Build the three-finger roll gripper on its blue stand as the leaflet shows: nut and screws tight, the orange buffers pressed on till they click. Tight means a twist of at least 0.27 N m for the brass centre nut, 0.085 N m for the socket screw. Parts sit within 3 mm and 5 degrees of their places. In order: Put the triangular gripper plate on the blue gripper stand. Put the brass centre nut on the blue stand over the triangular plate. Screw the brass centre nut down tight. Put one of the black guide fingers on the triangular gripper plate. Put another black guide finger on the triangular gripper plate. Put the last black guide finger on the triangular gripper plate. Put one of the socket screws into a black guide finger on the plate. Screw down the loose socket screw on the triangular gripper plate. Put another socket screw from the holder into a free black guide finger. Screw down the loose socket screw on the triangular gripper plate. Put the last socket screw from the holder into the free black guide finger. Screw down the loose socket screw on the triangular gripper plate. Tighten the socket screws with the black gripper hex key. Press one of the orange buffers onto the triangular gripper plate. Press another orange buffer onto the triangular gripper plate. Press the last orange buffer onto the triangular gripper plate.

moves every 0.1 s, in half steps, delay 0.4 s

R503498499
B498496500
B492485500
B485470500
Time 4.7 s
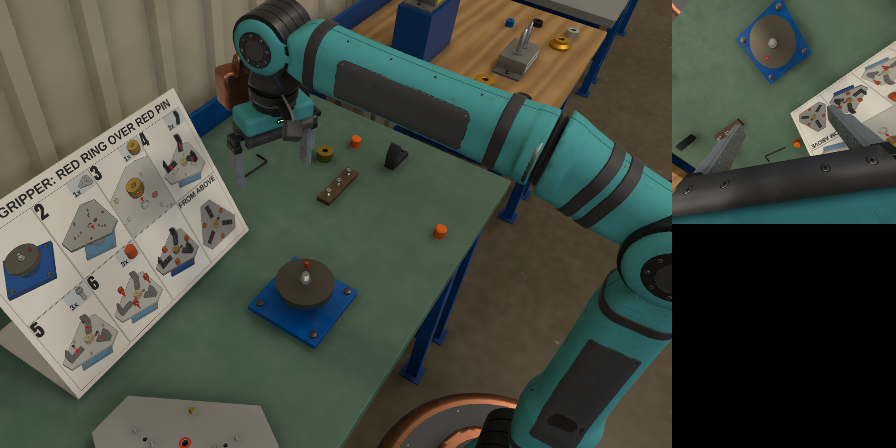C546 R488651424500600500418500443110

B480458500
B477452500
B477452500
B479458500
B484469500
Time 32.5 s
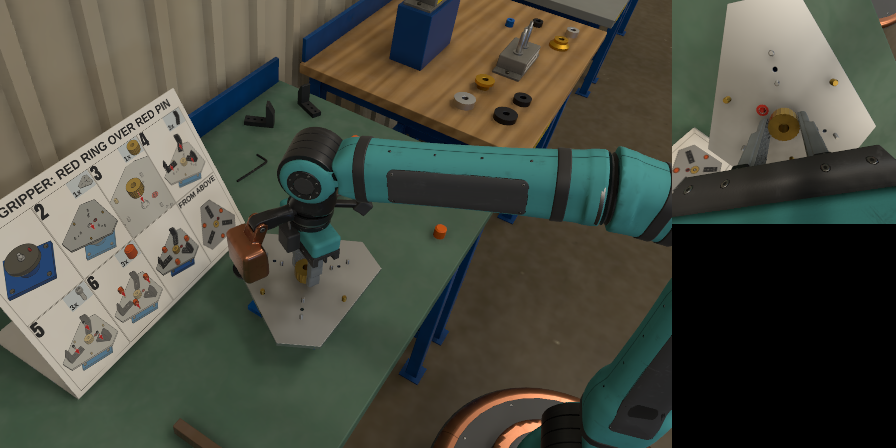C546 R503686402500600500552500415037

R503498497500638500500
R503498497500636500500
R503498497500636500500
R503498497500636500500
R503498497500638500500
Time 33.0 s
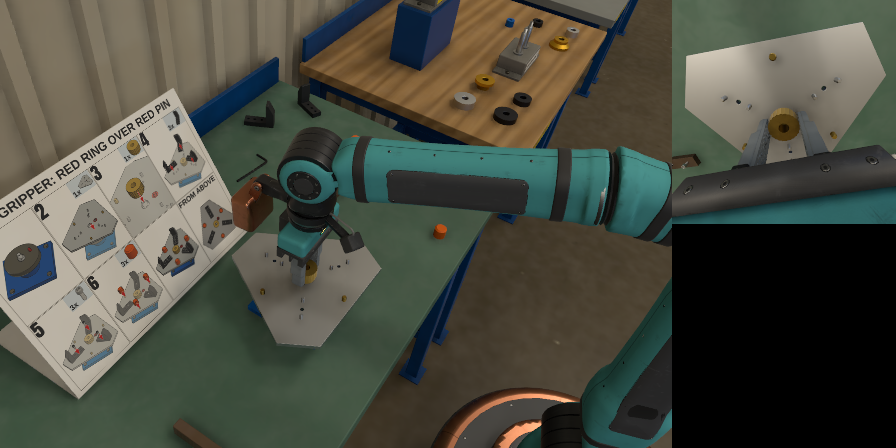C546 R503686402500600500452500412037

R503498497500636500500
R503498497500636500500
R503498497500636500500
R502498496500638500500
R502498496500638500500
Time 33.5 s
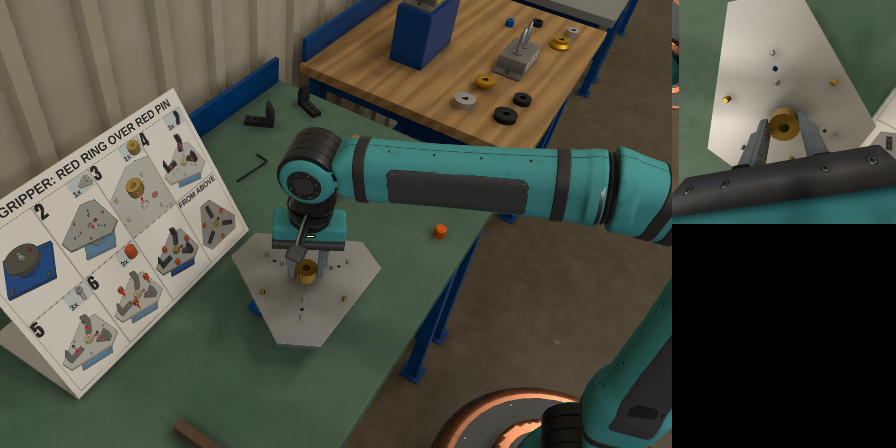C546 R503686402500600500400500508037

R502498496500636500500
R502498496500628500500
R502498496500590500500
R502498496500546500500
hold
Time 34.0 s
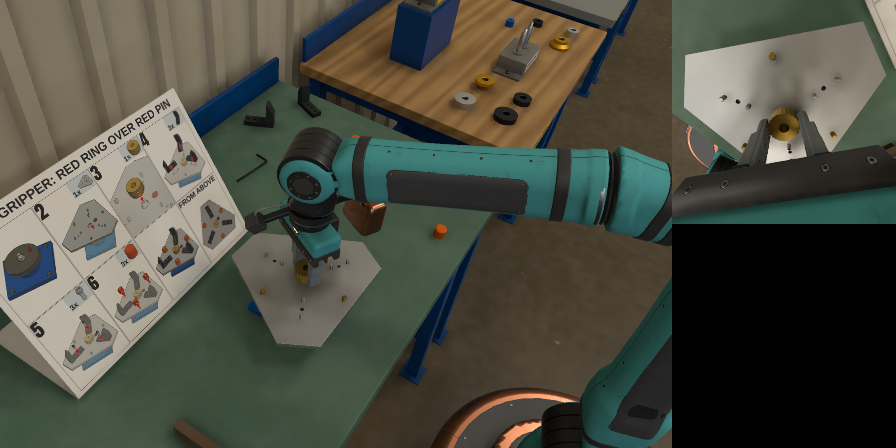C546 R503686402500600500457500590037

hold
R502496496500500500500
hold
R503496499
hold
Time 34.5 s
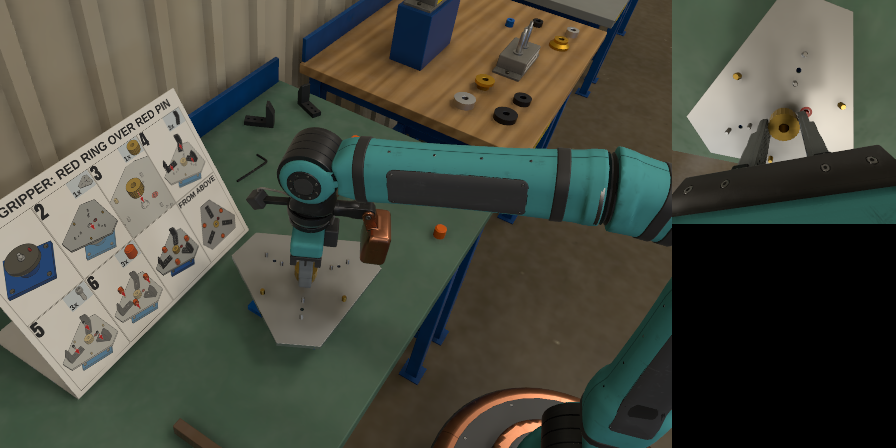C546 R503686402500600500506500600037

hold
hold
R503496499500500500500
hold
hold
hold
R503496499500500500515
R503498499500500500510
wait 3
R503498499500470500500
R503498499500428500500
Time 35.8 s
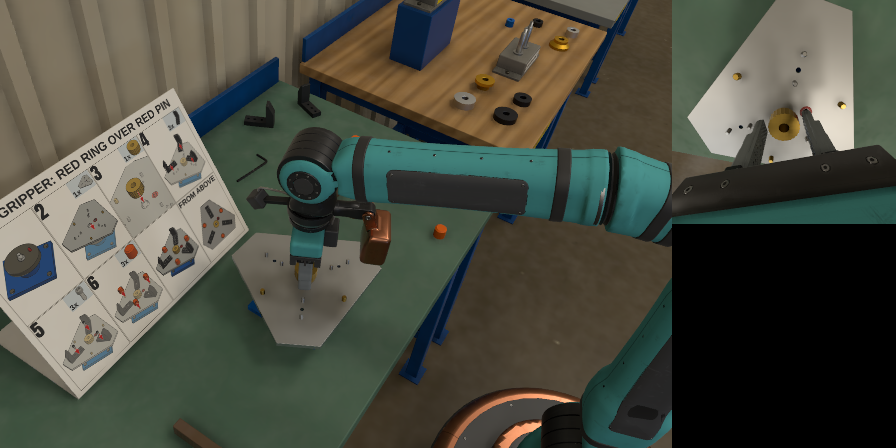C546 R503686402500600500507500600047

R503498499500390500500
R503496499500372500500
R503496499499366502500
R503496499499364502500
R503498499499364502500
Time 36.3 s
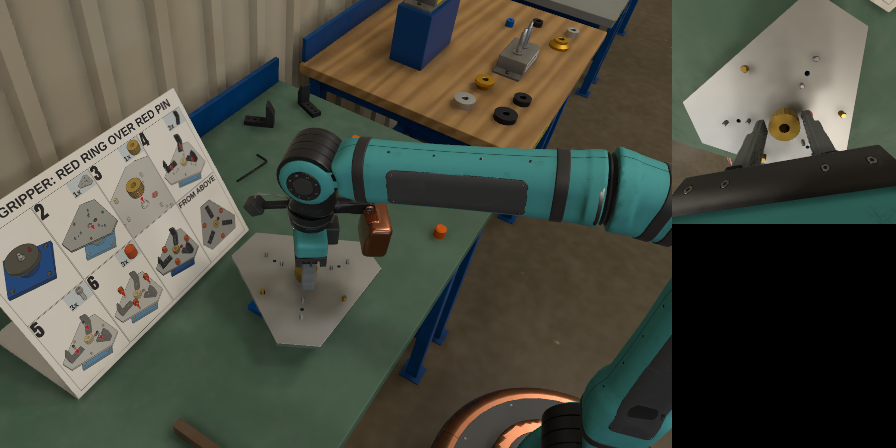C546 R503686402501600500490500599047

R503498499502362501500
R503498499502362501500
R503498499502364501500
R503498499500364500500
R502498501500364500500
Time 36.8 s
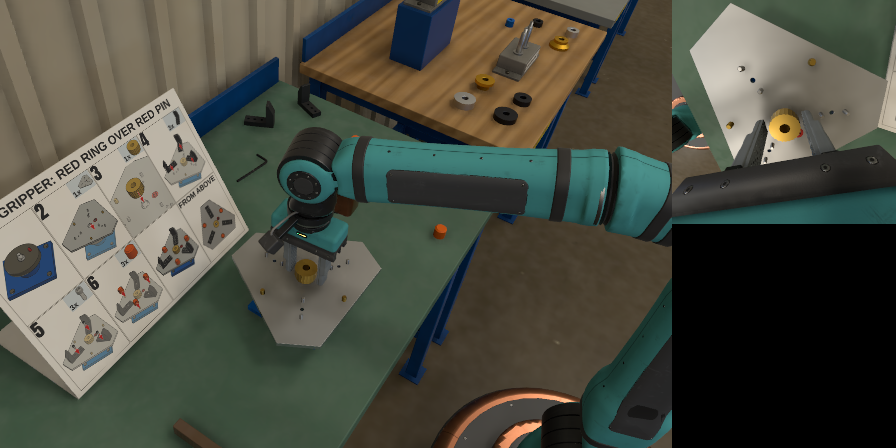C546 R503686402500600499406500535047

R502496501500364500500
R502496501499364502500
R503496499499364502500
R504498500498362499500
R504498500500362500500
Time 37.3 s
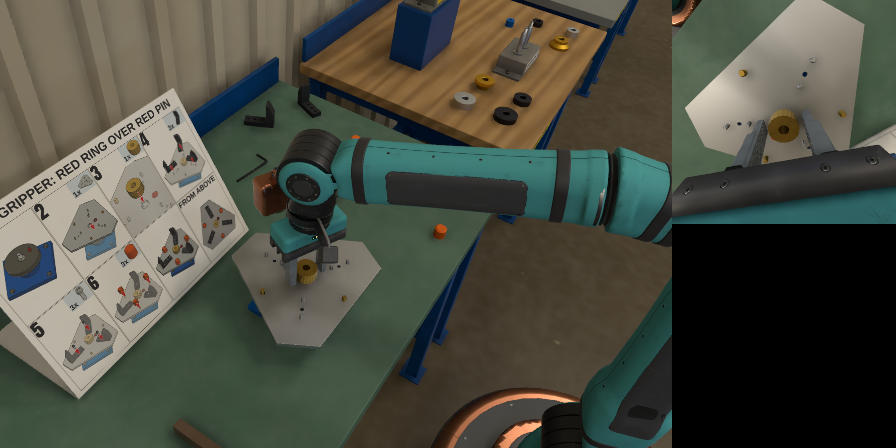C546 R503686402501600501423501437047

R503498499500364500500
R503496499500364500500
R503496499498364499500
R502498501498364499500
R502498501498364499500
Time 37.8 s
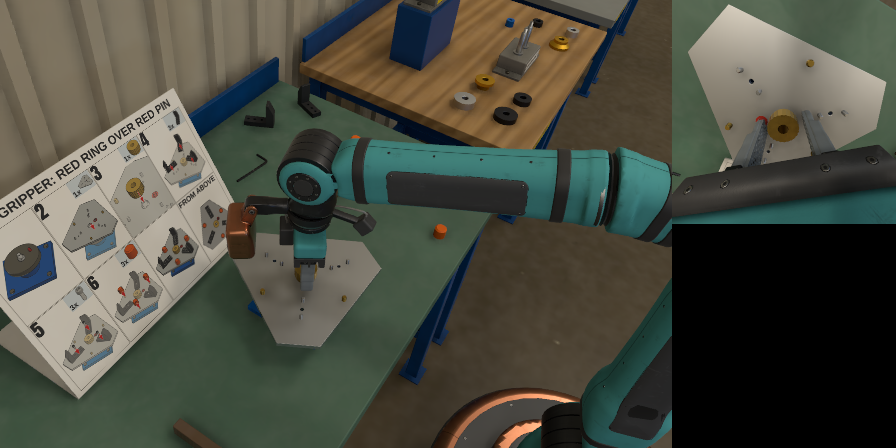C546 R503686402500600500506500400047

R502498501500364500500
R503496499500362500500
R503496499500362500500
R503498499500364500500
R503498499500364500500
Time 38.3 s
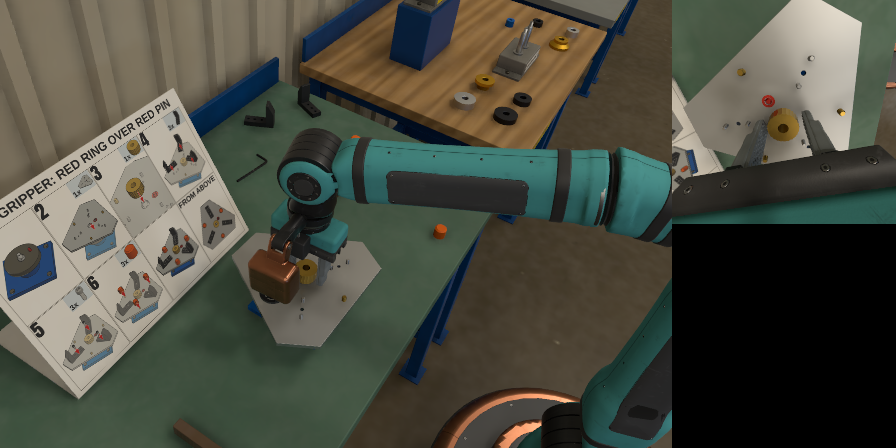C546 R503686402500600500589500454047

R503498499500364500500
R503496499500388500500
R502496501501432498500
hold
hold
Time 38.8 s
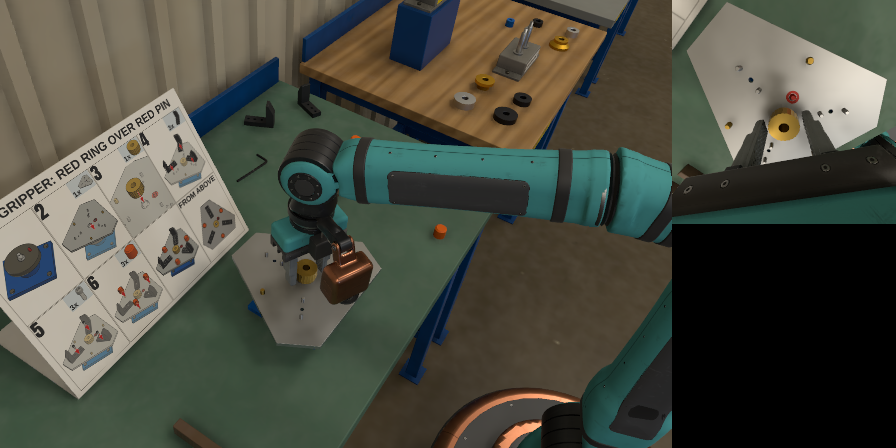C546 R503686402500600500584500554047

R503498499500500500460
R503498499500500500460
R503498499499500502463
hold
R503498499500526500500
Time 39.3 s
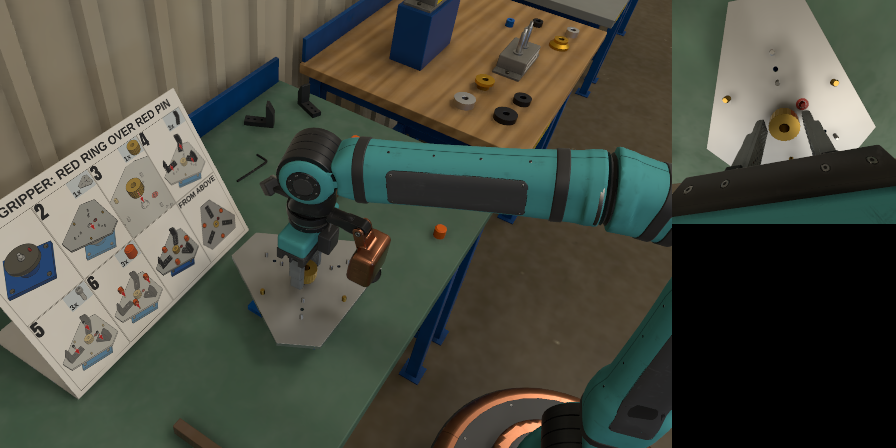C546 R503686402500600500547500588046

R503498499500570500500
R503498499500610500500
R503498499500630500500
R503498499500636500500
R503498499500636500500
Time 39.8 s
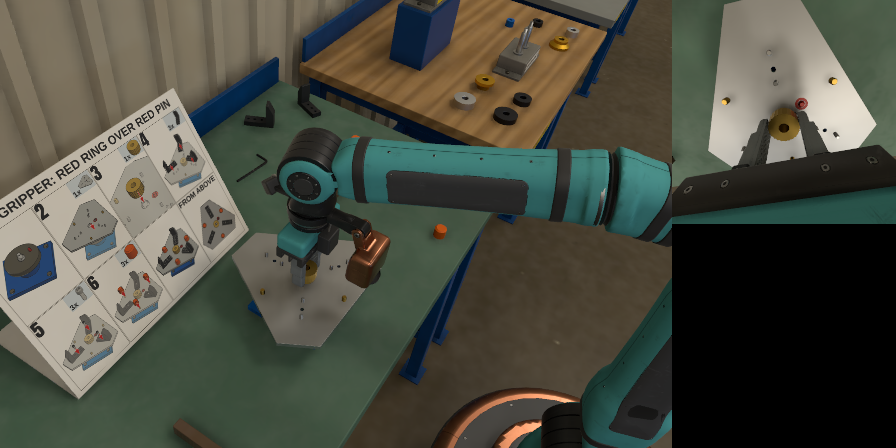C546 R503686402500600500550500587037

R503498499500636500500
R503498499502636501500
R503498499502638501500
R503498499502638501500
R503498499500636500500
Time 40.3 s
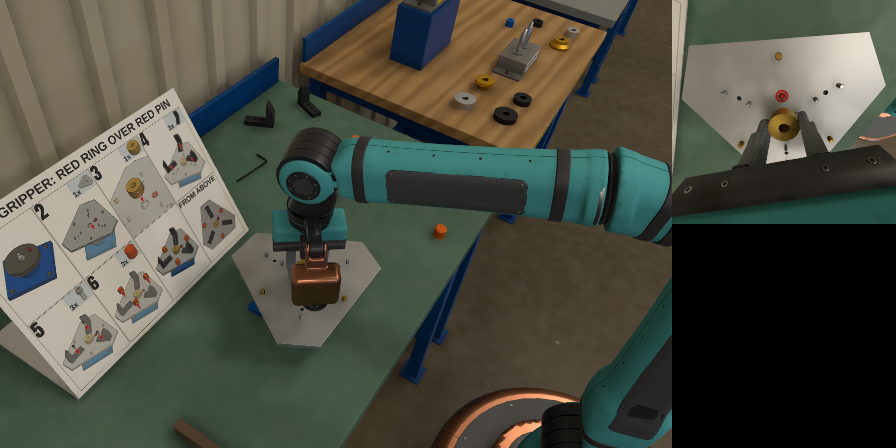C546 R503686402500600500600500502037

R503498497502636501500
R503498497502636501500
R503498497502638501500
R505498498502636501500
R505498498502636501500
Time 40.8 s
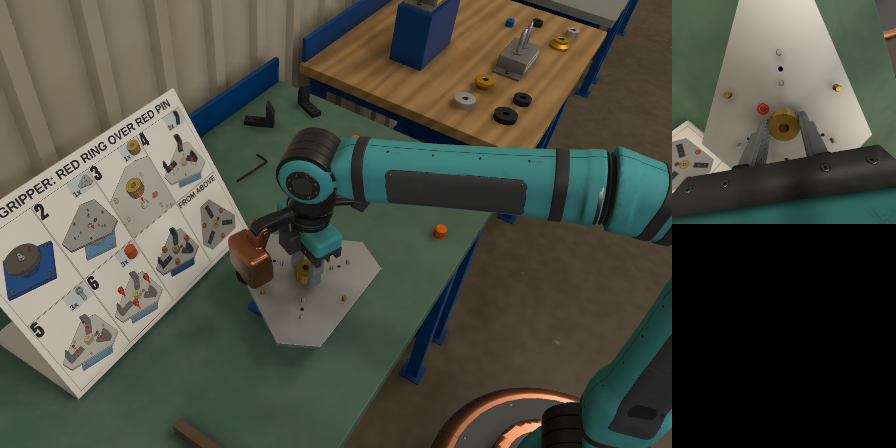C546 R503686402501600500560500420037

R505498498502636501500
R503498497500638500500
R503498497500638500500
R503498497500636500500
R503498497500636500500
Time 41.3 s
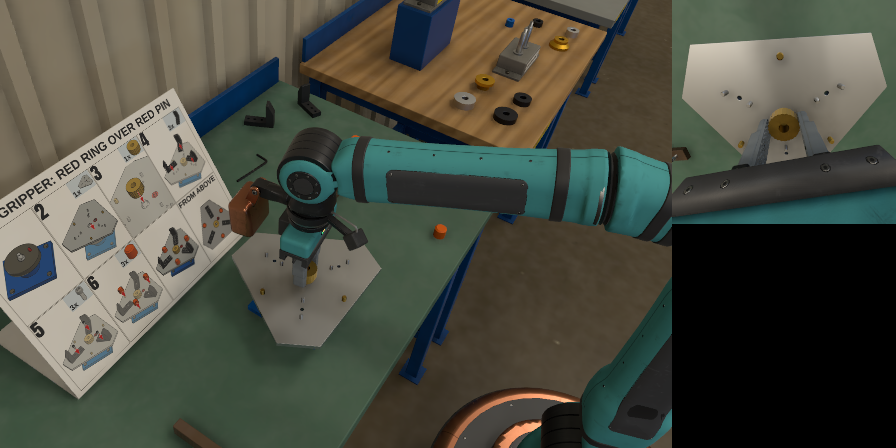C546 R503686402500600500462500408037

R503498497500636500500
R503498497500638500500
R503498497500636500500
R503498497500636500500
R503498497500636500500
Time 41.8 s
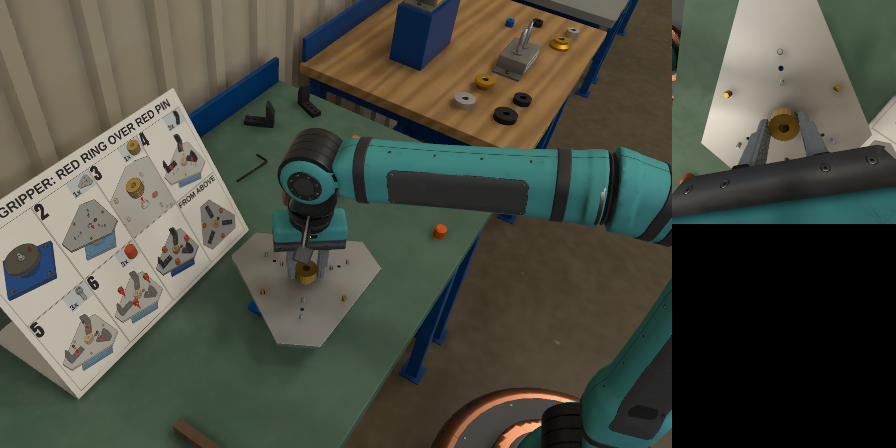C546 R503686402500600500401500487037

R503498497500638500500
R503498497500638500500
R503498497500612500500
R503498497500566500500
hold
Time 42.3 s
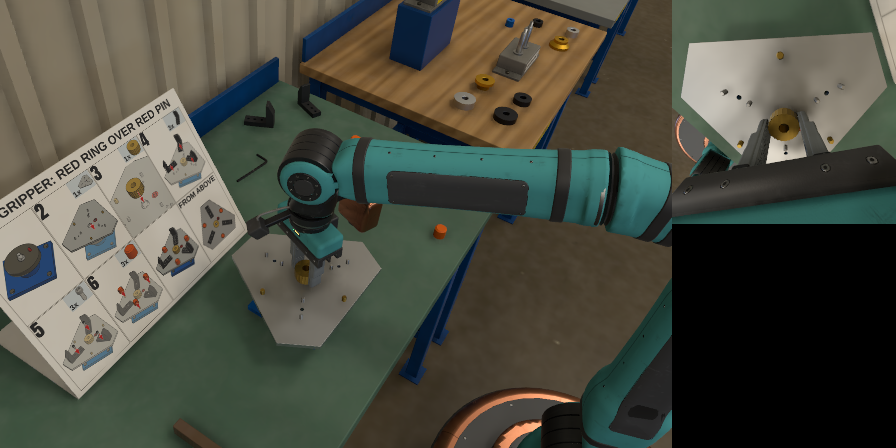C546 R503686402500600500447500585037

R503498497500506500500
hold
hold
R503498499
hold
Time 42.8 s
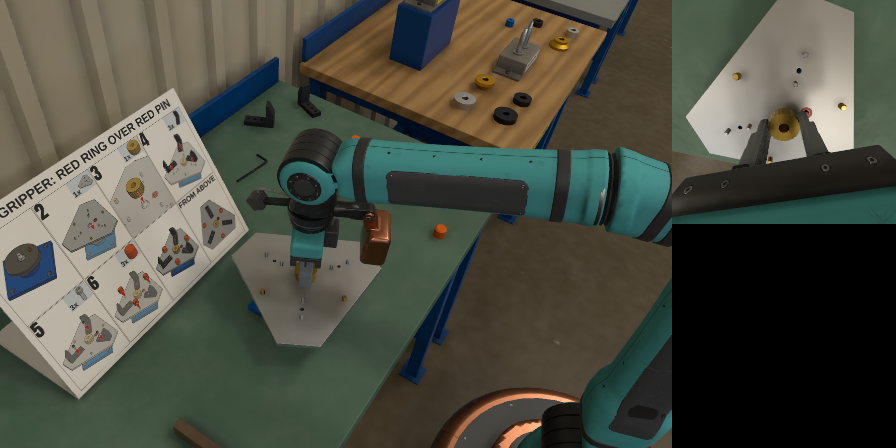C546 R503686402500600500505500600037

hold
hold
R503498499500500500500
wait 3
R503498499500500500515
R503498499500500500510
hold
hold
R502496501500488500500
R503496499500450500500
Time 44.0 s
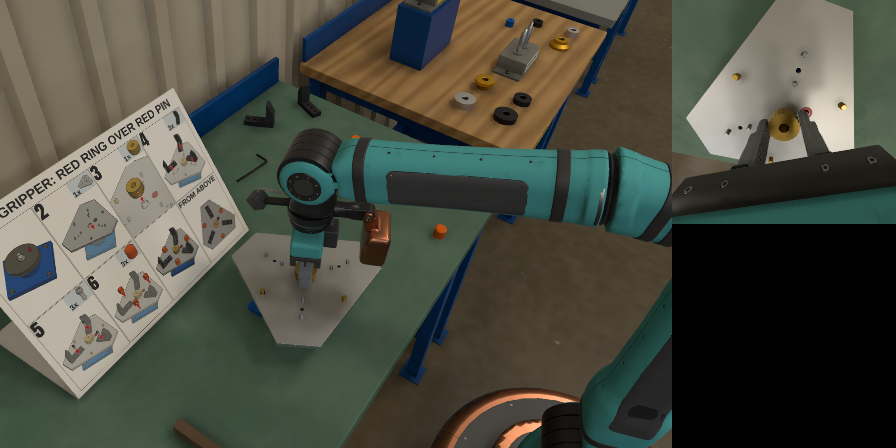C546 R503686402500600500506500600049

R503498499500408500500
R503498497500380500500
R503498499500368500500
R503498499500364500500
R503498499500364500500
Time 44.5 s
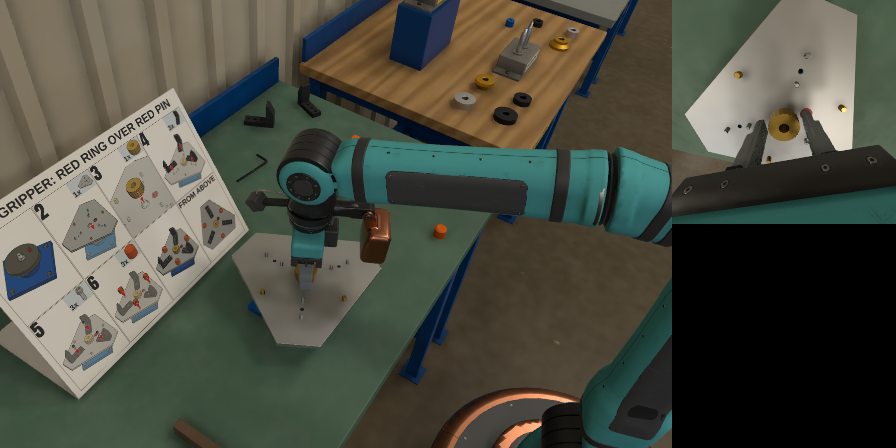C546 R503686402500600500497500600047

R503498499500364500500
R503496499499364502500
R503496499499362502500
R503496499499362502500
R503498499500364500500
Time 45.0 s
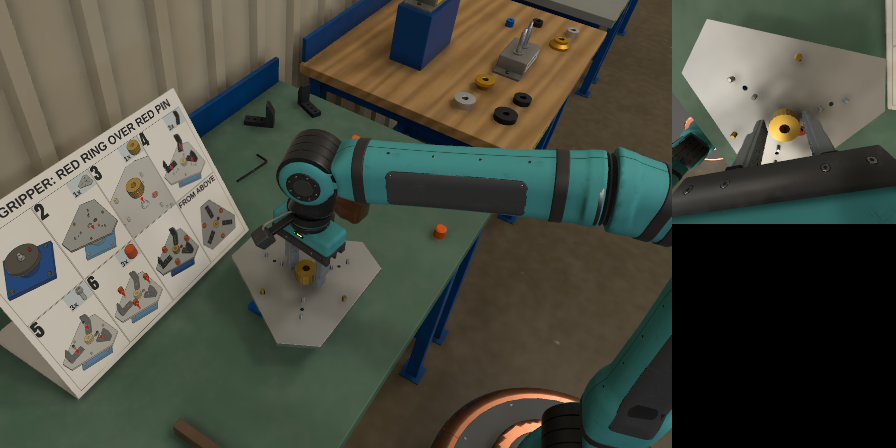C546 R503687402501600500416500554047

R502498501500364500500
R502498501500364500500
R503498499499364502500
R504498500499364502500
R504496500499364502500
